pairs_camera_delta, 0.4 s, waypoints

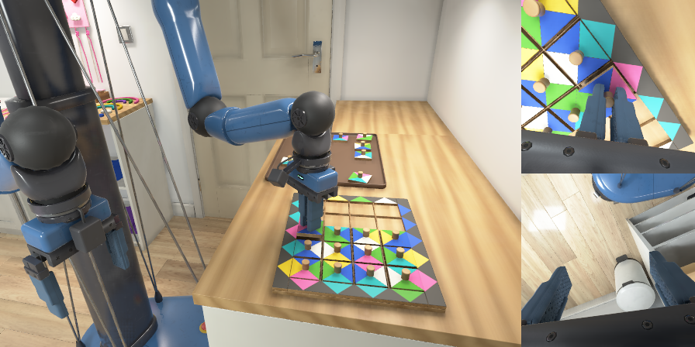R -248 159 493, 5 90 44, 48 -41 77, 94. L 100 96 676, 5 90 44, -52 -36 78, 12. Base. Camera 430, -5 -90 -44

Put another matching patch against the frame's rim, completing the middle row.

R: position x=+0 y=+0 z=+0 | L: position x=+0 y=+6 z=+3 rotation rx=+0.0 ry=-0.5 rz=-0.2 grip=-5 | base forward=+0 left=+0 turn_left=+0.0
